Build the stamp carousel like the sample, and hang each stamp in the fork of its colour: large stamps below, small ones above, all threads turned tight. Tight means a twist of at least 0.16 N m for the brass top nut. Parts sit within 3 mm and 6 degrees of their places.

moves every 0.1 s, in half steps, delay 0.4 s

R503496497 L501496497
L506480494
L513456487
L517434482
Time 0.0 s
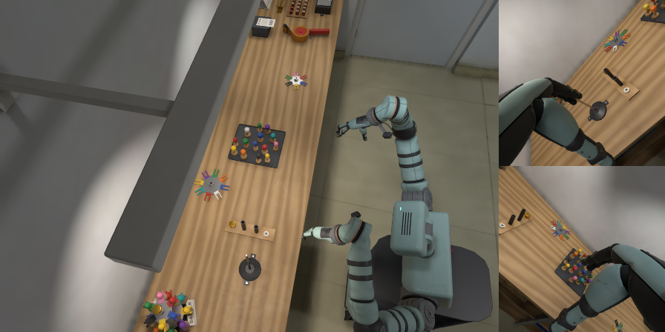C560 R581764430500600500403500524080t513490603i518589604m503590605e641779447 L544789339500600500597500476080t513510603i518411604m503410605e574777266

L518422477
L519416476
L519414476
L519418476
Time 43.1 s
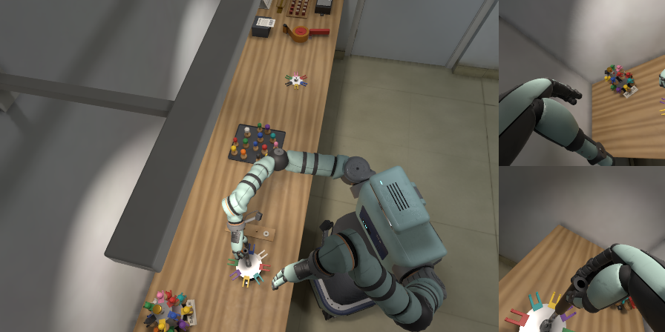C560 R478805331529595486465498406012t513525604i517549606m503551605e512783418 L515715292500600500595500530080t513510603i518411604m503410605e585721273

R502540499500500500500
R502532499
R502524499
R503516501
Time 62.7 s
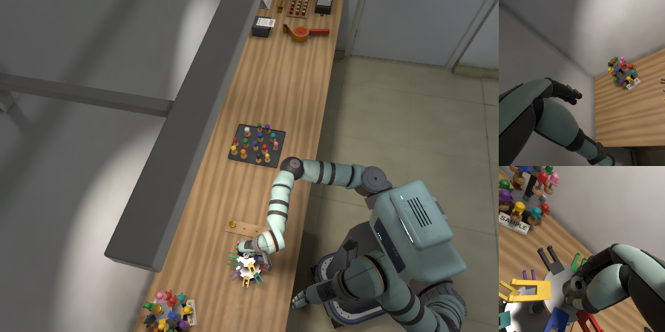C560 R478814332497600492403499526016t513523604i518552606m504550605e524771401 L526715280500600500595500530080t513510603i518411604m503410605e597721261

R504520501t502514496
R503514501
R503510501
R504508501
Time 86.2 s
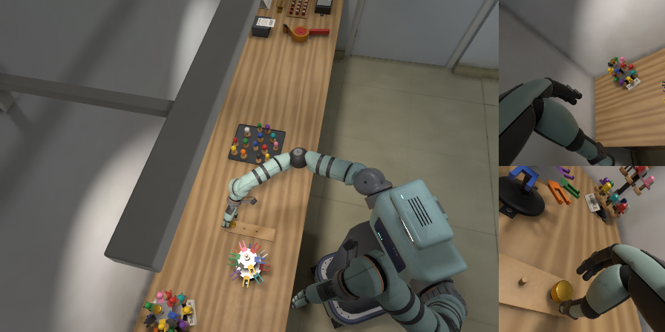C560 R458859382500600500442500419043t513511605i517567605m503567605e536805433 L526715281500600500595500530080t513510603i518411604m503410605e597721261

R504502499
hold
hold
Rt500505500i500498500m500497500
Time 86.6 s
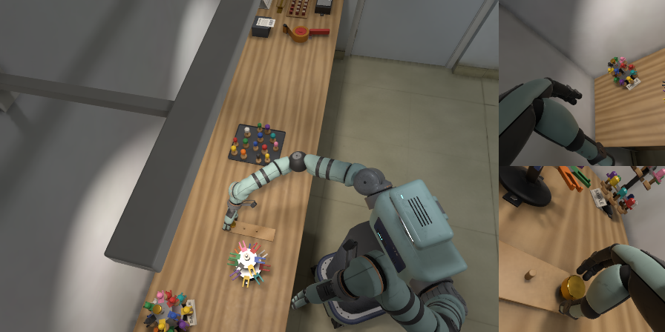C560 R458866381500600501442501418043t513511605i517567605m503567605e535809430 L526715280500600500595500530080t513510603i518411604m503410605e597721261

Rt500507500i500495500m500495500
Rm500495500
Rt500505500i500495500m500495500
Rt500505500i500496500m500495500
Rt500505500i500496500m500495500
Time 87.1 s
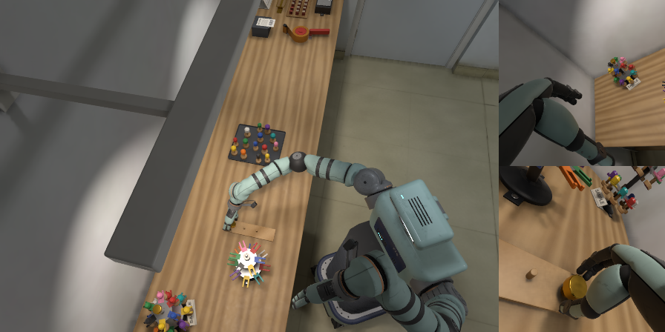C560 R458866381500600501442500418040t513514605i517566605m503566605e535809430 L526715280500600500595500530080t513510603i518411604m503410605e597721261

Rt500500499i500496500m500495500
Rt500502499i501500500m500499500
Rt500508498i500498499m500499499
Rt501514497i500495499m500498499
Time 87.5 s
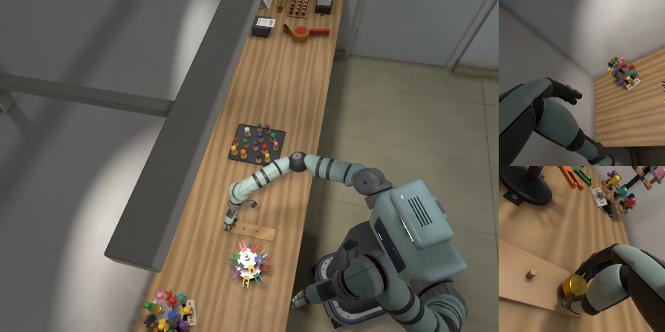C560 R458866381500600501442500418028t513519605i517561605m503559605e535809430 L526715281500600500595500530080t513510603i518411604m503410605e597721261

R504492499t501516496i499492498m500496498
R504470499500498500500t501514497
R503446497500492500500t501513497i500491498
R508424487500480500500m501495499
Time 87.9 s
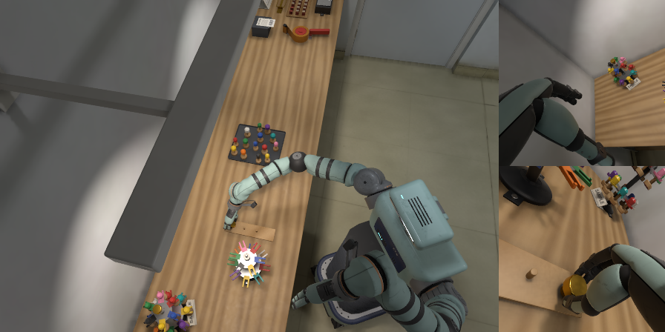C560 R458866381500600501442500418027t513519604i518560605m503558605e535809430 L526715280500600500595500530080t513510603i518411604m503410605e597721261

R513410475500470500500
R515412470500466500500e482464483
R516420467500464500500e482466477
R516426465500464500500
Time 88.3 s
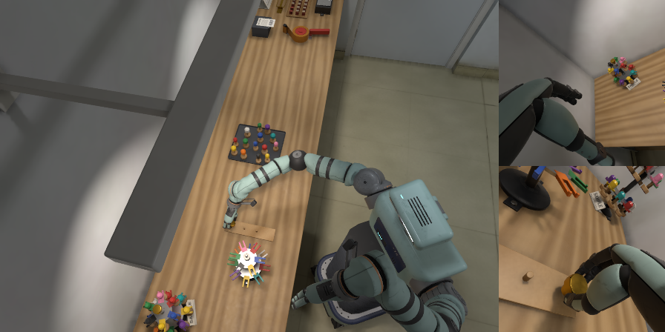C560 R458859381500600501446501416025t513522604i518560605m503559605e535805431 L526715281500600500595500530080t513510603i518411604m503410605e597721261

R516430461498464501500
R518434460500464500500
R518438460500464500500
R520440459500466500500
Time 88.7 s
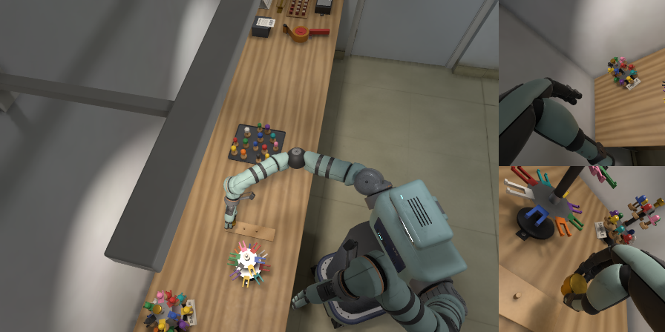C560 R461844375500600501466501406025t513522604i518560605m504559605e532799429 L526715280500600500595500530080t513510603i518411604m503410605e597721261

R521442457500466500500
R521444455500464500500
R521446455499464498500
R523446450500466500500
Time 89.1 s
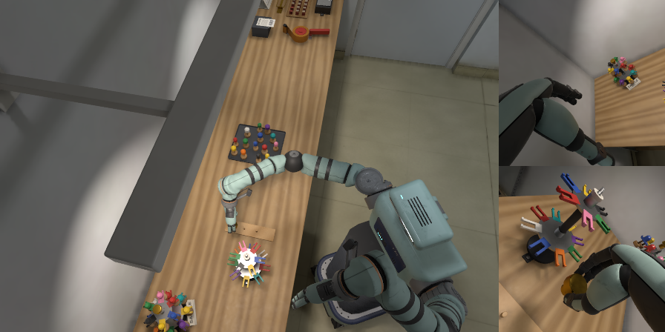C560 R464830367499600500493500400025t513522604i518560605m504559605e528794422 L526715281500600500595500530080t513510603i518411604m503410605e597721261

R524448447500466500500
R526450445500466500500e489476417
R528454440500466500500e492476408
R532462432502466499500e501470404
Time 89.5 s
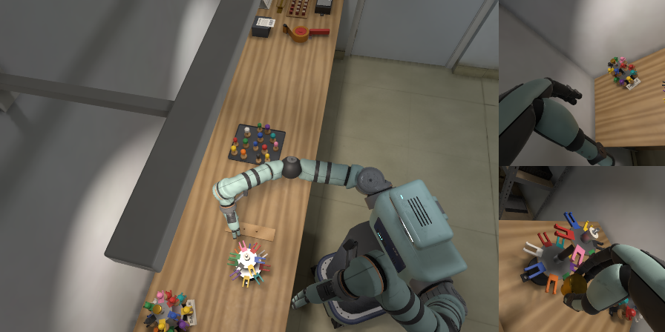C560 R468818358500600500521500402025t513522604i518560605m504559605e525788411 L526715281500600500595500530080t513510603i518411604m503410605e597721261

R533468430503468501500e507466403
R530480439501474502500e510476412
R524490454500482500500e516478429
R517498475500490500500
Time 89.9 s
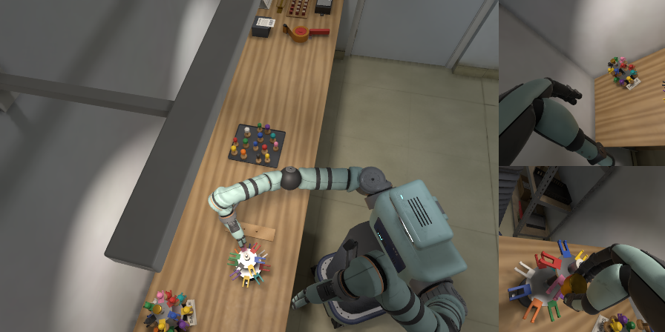C560 R473807344500600499548499413025t513522604i518560605m504559605e523781390 L526715280500600500595500530080t513510603i518411604m503410605e597721261

hold
hold
hold
hold
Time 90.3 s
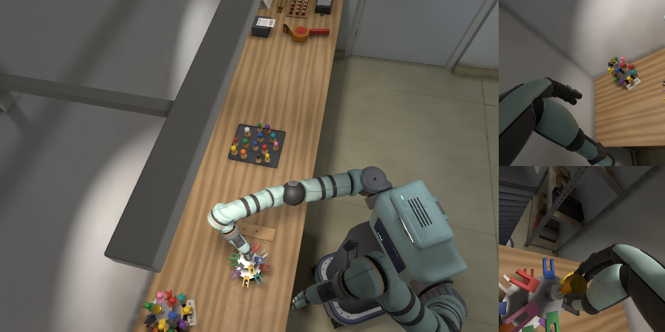C560 R478804331500600500563500423025t513522604i518560605m504559605e525776376 L526715280500600500595500530080t513510603i518411604m503410605e597721261

hold
R507498502
R506504504t502512497i499491498m500495498
R506506506499500498500
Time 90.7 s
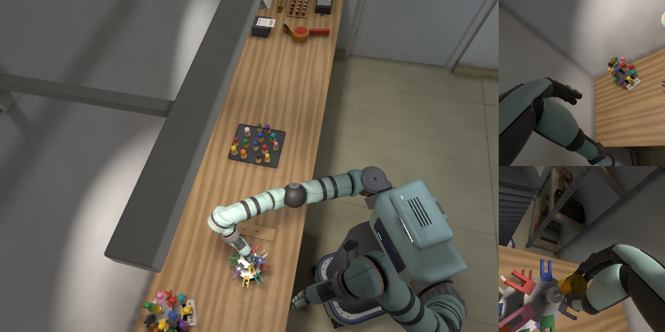C560 R478804331500600500564500423025t513522604i518560605m504559605e525776376 L526715280500600500595500530080t513510603i518411604m503410605e597721261

R506508504
R505508503
R507508502
R507508502
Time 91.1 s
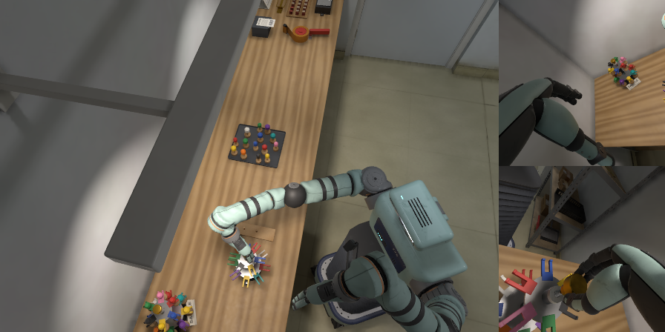C560 R478805331500600500564500423025t514522604i518560605m503558605e525777377 L526715280500600500595500530080t513510603i518411604m503410605e597721261

R507508502
R507508502
hold
hold
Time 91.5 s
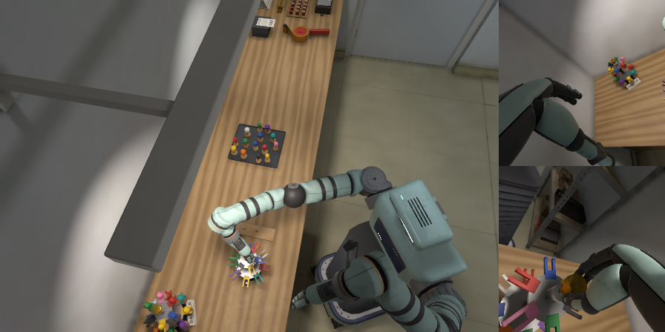C560 R478808331500600500564500423025t514522604i518560605m503558605e525779377 L526715280500600500595500530080t513510603i518411604m503410605e597721261

hold
hold
R505498503500534500500
R505498503500568500500
R506498504500582500500
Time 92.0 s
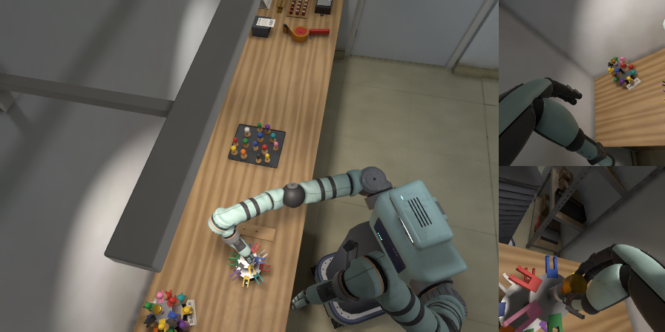C560 R478809331500600500564500423025t514522604i518560605m503558605e524780378 L526715280500600500595500530080t513510603i518411604m503410605e597721261

R506498504500594500500
R505498503500604500500
R503498501498606501500
R503498501498608501500e509488545
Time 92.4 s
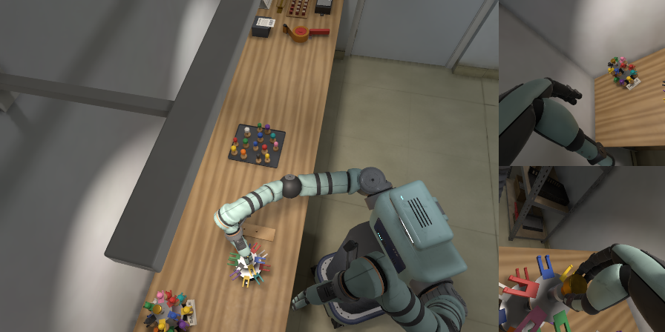C560 R478809331500600500535500406025t513521604i518559605m503558605e523786390 L526715280500600500595500530080t513510603i518411604m503410605e597721261

R503498501500608500500
R503498501500606500500
R503498501500606500500
R503498501500608500500
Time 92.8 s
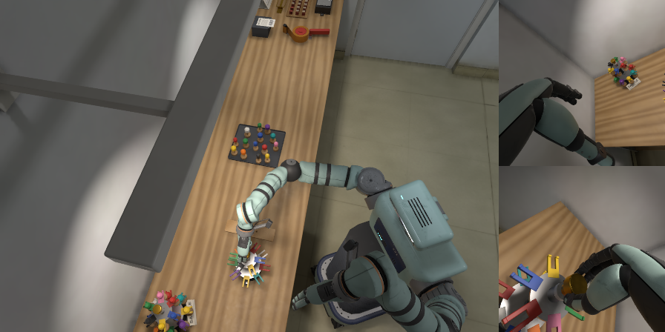C560 R478809332500600501460501409025t513522604i518560605m503558605e524789409 L527715280500600500595500530080t513510603i518411604m503410605e597721261

R503498501501608502500
R503498501501606502500
R501498502500606500500
R501498502500608500500
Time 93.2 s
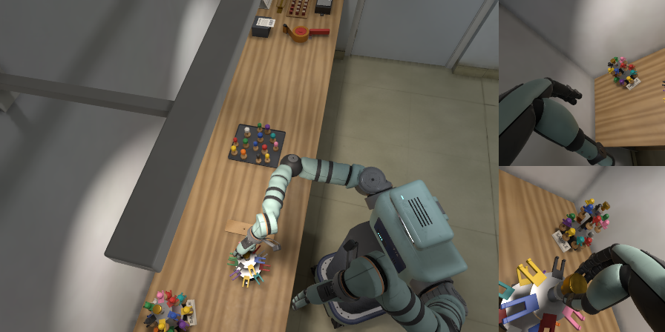C560 R478809332501600500406501466024t514522604i518560605m503558605e525781410 L526715280500600500595500530080t513510603i518411604m503410605e597721261

R501498502502606499500t499513497
R501496502503590501500e527452400
R501496504501548502500
R501496504499514503500
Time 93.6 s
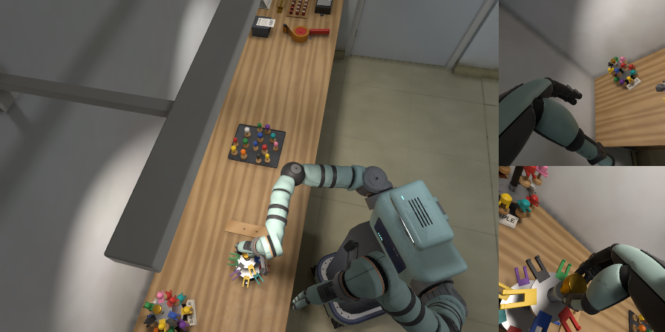C560 R478809331501600499416501554024t514521604i518559605m503557604e525767389 L527715280500600500595500530080t513510603i518411604m503410605e597721261

Rt503514497
R504496505
hold
hold
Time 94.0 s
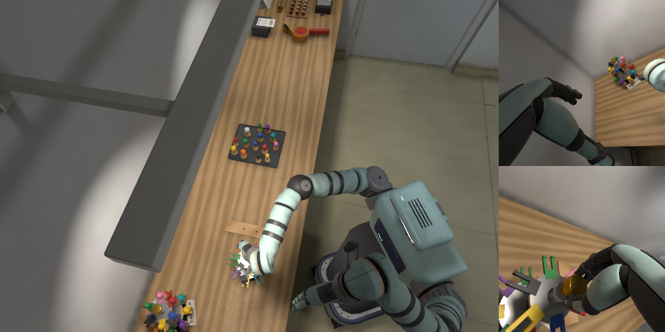C560 R478809331501600500445500584025t512520605i518558605m503557605e529760377 L526715279500600500595500530080t513510603i518411604m503410605e597721261

R501498504500496500500t501509498i499496499m500499499e501500497
R501498504500494500500t500501500i500499500m500499500e501496497
R503498503500494500500t500499500i500501500m500501500e499500498
R503500503500488500500t500499500i500502500m500502500e499500509
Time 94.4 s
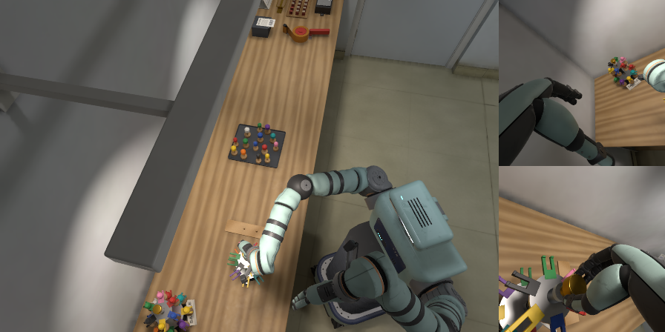C560 R478809331500600500446500584025t513520605i518558605m503557605e529760377 L526715280500600500595500530080t513510603i518411604m503410605e597721261

R501500504499456498500t500499500i500502500m500503500
R501498502499420498500t500498500i500503500m500503500
R503498503498404501500t500494499i500505500m500505500
R503496503498400501500t500495499i500503500m500505500e483556599
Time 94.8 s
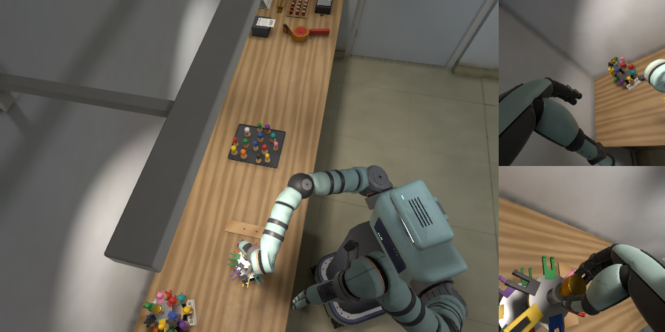C560 R478809331500600500442500582028t513518605i518559605m503557605e530758377 L527715280500600500595500530080t513510603i518411604m503410605e597721261

R503496501498400501500t500497500m500504501
R501498502498400501500i500501500
R503496501500400500500t500501500
R503496501500400500500
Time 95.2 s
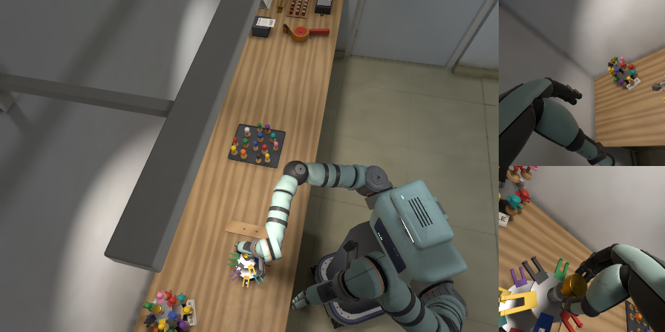C560 R478810332501600500406501535036t513514605i518564605m503562605e527762392 L526715280500600500595500530080t513510603i518411604m503410605e597721261

R502496499498400501500
R502496499498402501500
R502498499497402499500
R502498499497400499500
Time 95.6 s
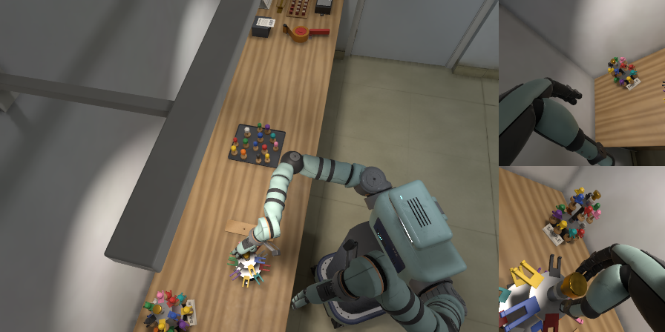C560 R478810332501600501412501453039t513513604i518565605m503565605e525776412 L526715280500600500595500530080t513510603i518411604m503410605e597721261

R502498499498400501500
R502498499498402501500
R504498499500402500500
R504496499501408502500
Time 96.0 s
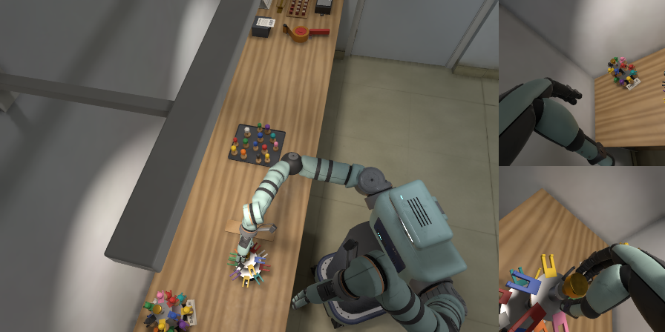C560 R478810332501600500459501409039t513514604i518565605m503565605e525783413 L526715280500600500595500530080t513510603i518411604m503410605e597721261

R506496498501442502500
R506496498501480502500
hold
hold
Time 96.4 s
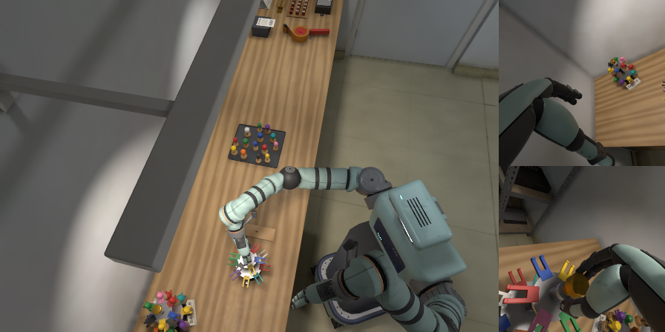C560 R478810332501600499532499405039t513514604i518565605m503565605e523786399 L526715280500600500595500530080t513510603i518411604m503410605e597721261

hold
hold
R504498501
hold
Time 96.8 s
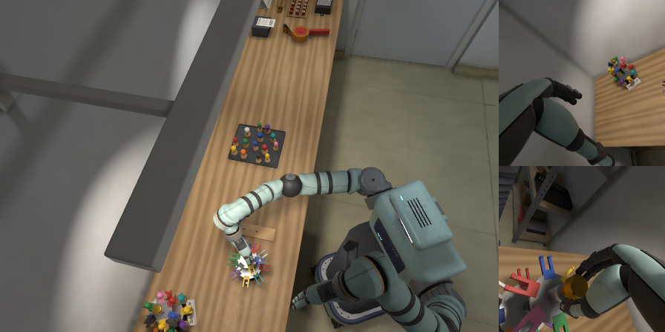C560 R478810331500600499548499412039t513514604i518565605m503565605e523784390 L526715280500600500595500530080t513510603i518411604m503410605e597721261

hold
hold
Rt500505500i500496500m500495500
R501496497
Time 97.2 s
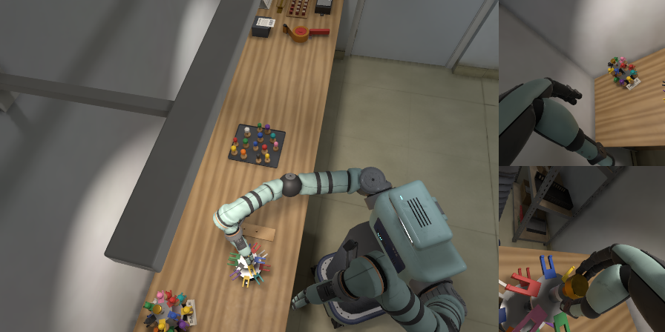C560 R478810332500600500547499412039t513514604i518565605m503565605e523784391 L526715280500600500595500530080t513510603i518411604m503410605e597721261

Ri500496500m500494500
Rt500504500i500496500m500494500
R504496501t500504500i500496500m500494500
Ri500501500m500499499
R503496503502502499500i500499500m500498499
R503496503502510499500t500508498i499495499m500497498
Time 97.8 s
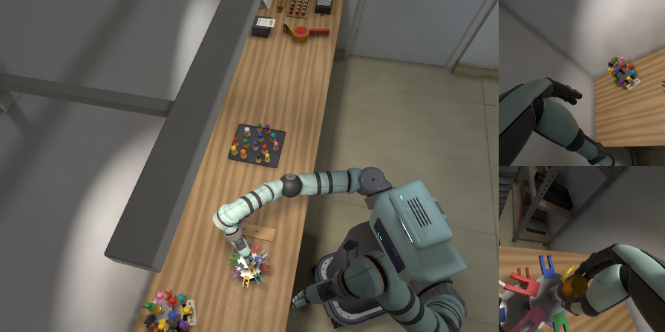C560 R478810331500600499547499412030t513518604i518561605m503560605e523784390 L526715280500600500595500530080t513510603i518411604m503410605e597721261

R504496501501548502500t501512497i499491498m500494498
R503498501501586502500i499491498
R503496503498602501500t502513497i500491498m501494499
R503496503498608501500
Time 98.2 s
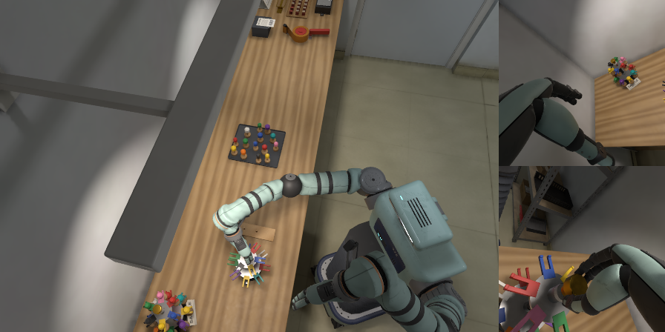C560 R478809331501600500547500412027t513520605i518561605m503559606e523783390 L526715280500600500595500530080t513510603i518411604m503410605e597721261

R504496501498608501500
R504498501498606501500
R504498501500606500500
R504496499500608500500
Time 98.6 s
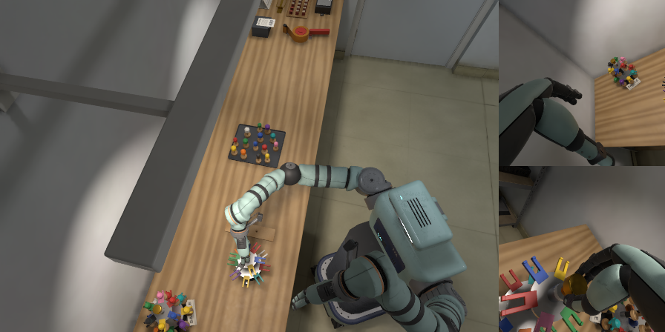C560 R478809331500600501495501400025t513521604i518559605m503557605e523786406 L526715280500600500595500530080t513510603i518411604m503410605e597721261

R504496499500608500500
R502496499501608502500
R502496499501608502500
R502496499503608501500
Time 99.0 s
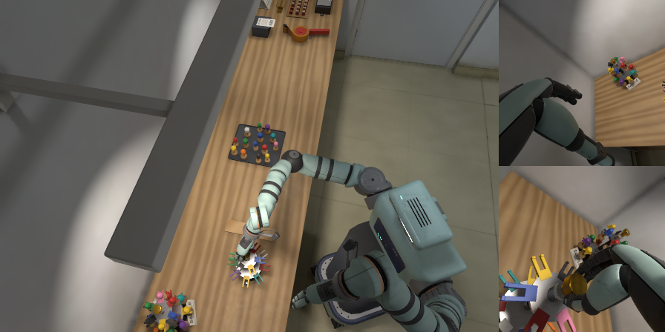C560 R478810332501600501424501435025t513521604i518559605m504557606e526778413 L526715280500600500595500530080t513510603i518411604m503410605e597721261

R502498499503608501500
R502496499503608501500
R503496501503608501500
R501498502503600501500e535484380
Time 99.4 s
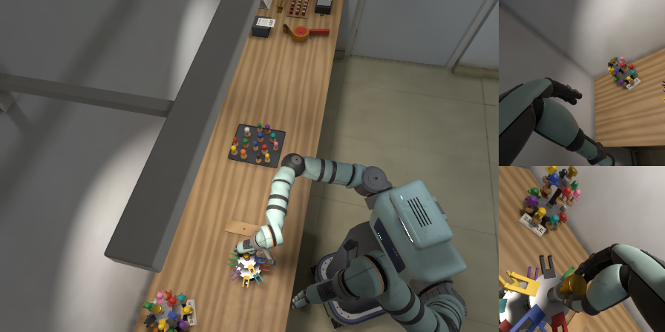C560 R478810332501600499401501511025t513520604i518559605m504557606e525767401 L526715280500600500595500530080t513510603i518411604m503410605e597721261

R501496502501562502500
R503494501
R501496502501504502500t504514496m500495498
R501496502
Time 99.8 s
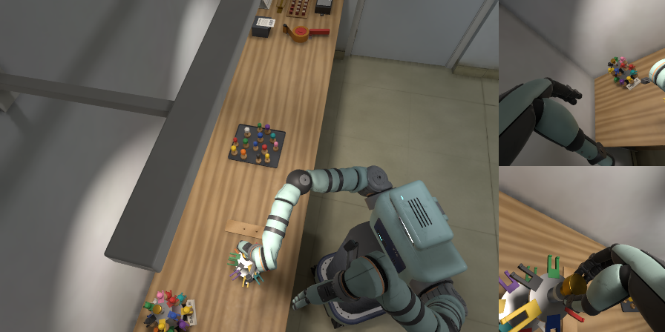C560 R478810331501600500440501580025t513520604i518558605m504556605e529759378 L527715280500600500595500530080t513510603i518411604m503410605e597721261

R503496501500500500500
hold
Rt503511498i499495499m500496499
R501496502500498500500t501503500i500498500m500499500
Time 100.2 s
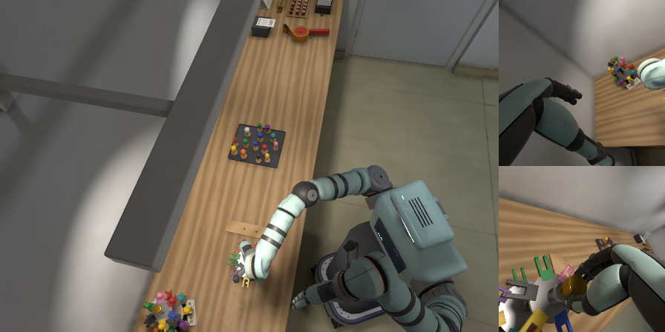C560 R478810331500600500464500593025t512520604i518558605m504556606e533758368 L526715280500600500595500530080t513510603i518411604m503410605e597721261

R501496502500494500500t500499500i500501500m500501500 L503498501
R503496501500494500500t500499500m500501500
R503498501500488500500t500498500i500502500m500502500
R501498504500452500500t500498500i500502500m500502500
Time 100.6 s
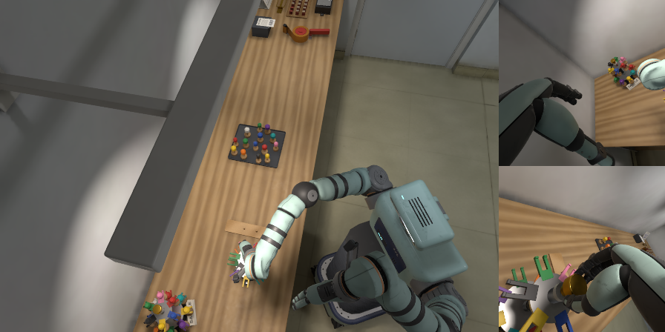C560 R478810331500600500464500593025t512520604i518559605m503557606e533758368 L526715280500600500595500530080t513510603i518411604m503410605e597721261

R503498503500412500500t500495500i500505500m500507500
R503496503498396501500i500504500
R503496503497394499500t501498500
R503498501499392498500m500502499
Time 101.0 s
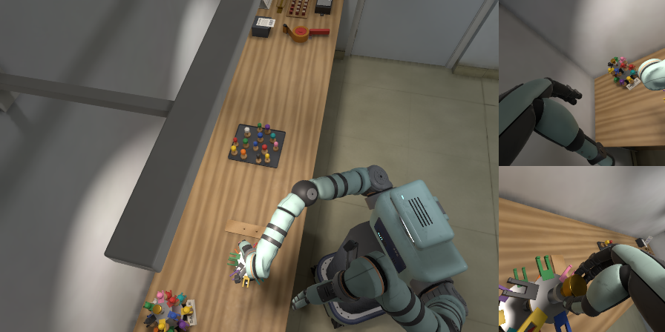C560 R478810331500600500459500591029t512518604i518560605m503558606e532757370 L526715280500600500595500530080t513510603i518411604m503410605e597721261

R503498501500392500500
R501498502498392501500
R501498502497392499500
R503498501499394498500
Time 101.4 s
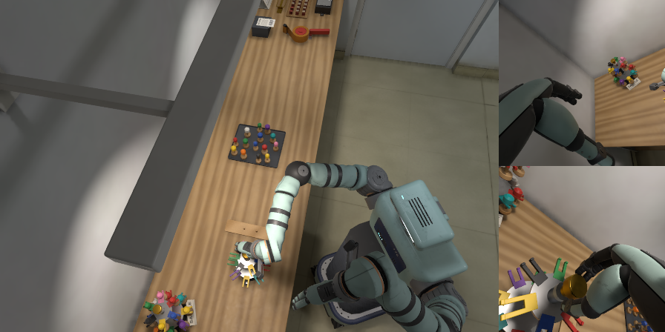C560 R478810331500600500408500540038t512514604i518564605m503565606e528759392 L527715280500600500595500530080t513510603i518411604m503410605e597721261

R502498499499394498500
R500498500497392499500
R500498500497392499500
R502500499499392498500
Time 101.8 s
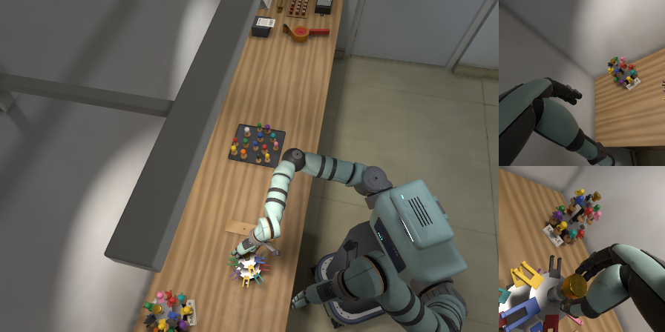C560 R478810332500600501413500451039t513514604i518565605m503566605e527772413 L526715280500600500595500530080t513510603i518411604m503410605e597721261

R504500499500394500500
R503496497498392501500
R503494497500400500500
R506498498501438502500
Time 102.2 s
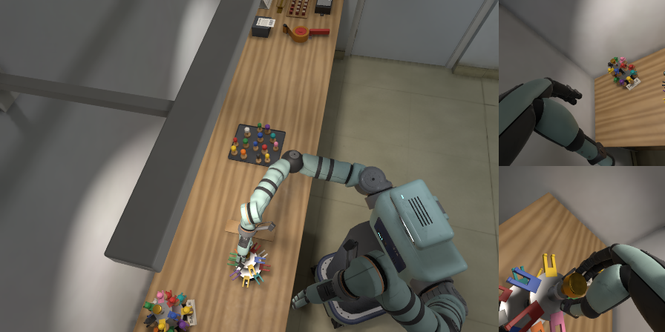C560 R478809332500600501476501403039t513514604i518565605m503566605e524782409 L526715280500600500595500530080t513510603i518411604m503410605e597721261

R506498500501478502500
hold
R505496503
hold
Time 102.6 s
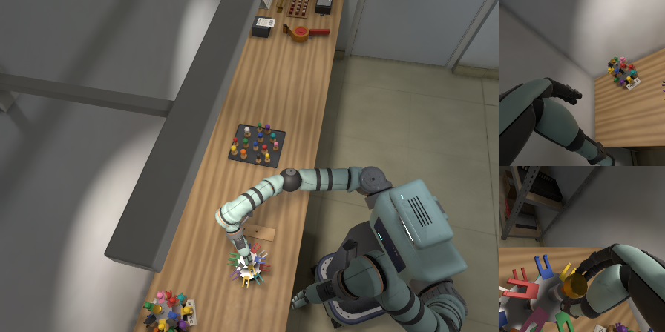C560 R478809332501600499544499410039t513514604i518565605m503566605e523782392 L526715280500600500595500530080t513510603i518411604m503410605e597721261

hold
Rt500505500i499495500m500495500
hold
Rt500505500i500495500
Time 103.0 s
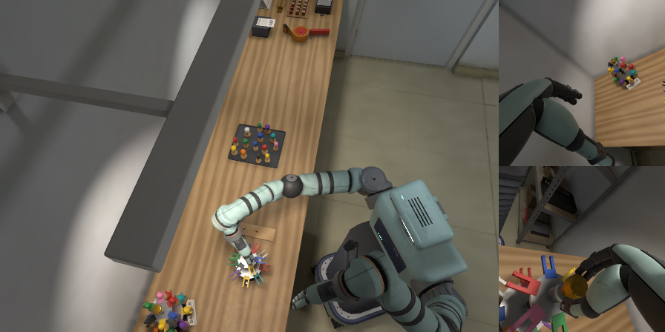C560 R478809332500600499552499415039t513514604i518565605m503566605e523781388 L526715280500600500595500530080t513510603i518411604m503410605e597721261

Rt500504500i500495500m500496500
Rt500504500i500499500m500496500
Rt500499500m500496500
Rt500501500i500498500m500501500
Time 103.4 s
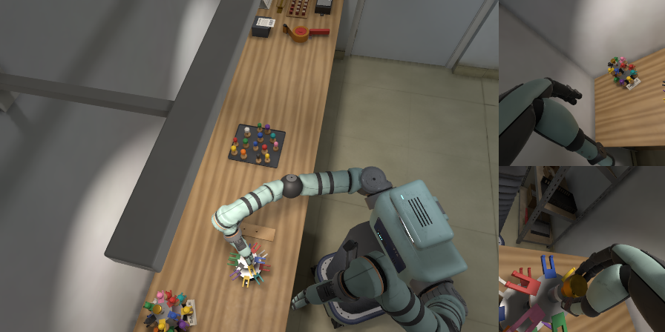C560 R478810331500600500552500415032t513517605i518561605m503562605e523781388 L526715280500600500595500530080t513510603i518411604m503410605e597721261

Rt500506499i500494499m500499500
Rt501512497i500491498m500498499
Rt501515496i500490497m500496498
R503498501502524499500t501509498i500493498m500497499e498524520
R503498501502568499500
R503496503501596502500
R503496503499606503500t501511498i499492499
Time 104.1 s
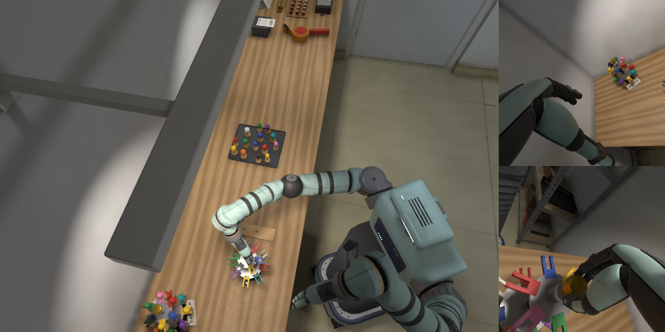C560 R478810331500600500552500415025t513521604i518559605m503558605e523781388 L526715280500600500595500530080t513510603i518411604m503410605e597721261

R503498501498608501500t502512497i499491498
R503498501498606501500t502513497i499490498m501497499e512480547
R503498501500606500500
R502498499500606500500t502512497
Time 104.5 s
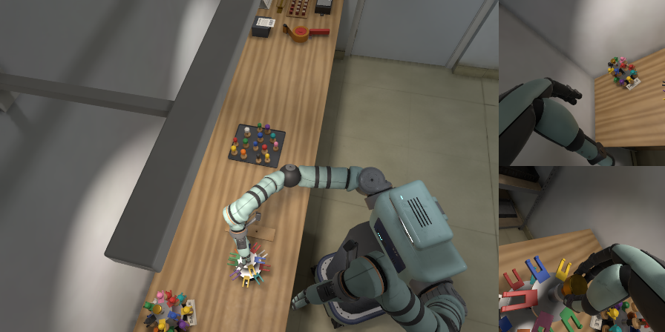C560 R478810331500600501501501400025t512521604i519559605m503558605e523786402 L526715280500600500595500530080t513510603i518411604m503410605e597721261

R502498499500606500500i498489497
R503498501500608500500
R503496501501608502500
R503496501501608502500
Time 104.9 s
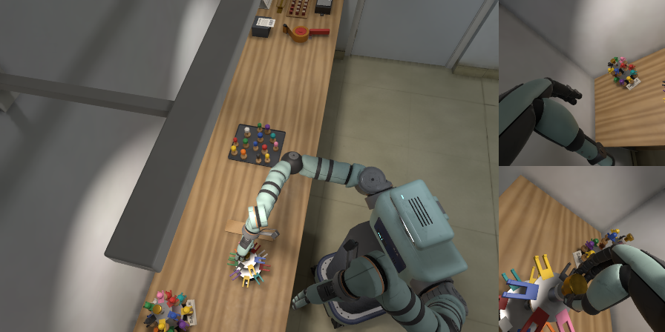C560 R478810331501600501428501430025t513521604i519559606m504558605e525781413 L526715280500600500595500530080t513510603i518411604m503410605e597721261

R503498501500606500500
R501498502500606500500e511452397
R501496502501608502500
R503498503503608501500
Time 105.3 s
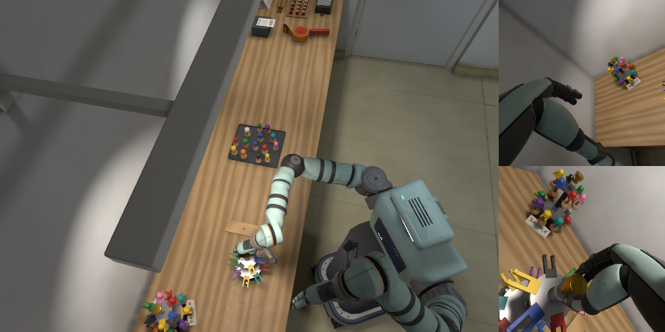C560 R478810331501600500401501514025t513521604i518559605m504558605e525768400 L526715280500600500595500530080t513510603i518411604m503410605e597721261

R503496501501582502500e528486402
R503496501499538503500
hold
R504496505500500500500
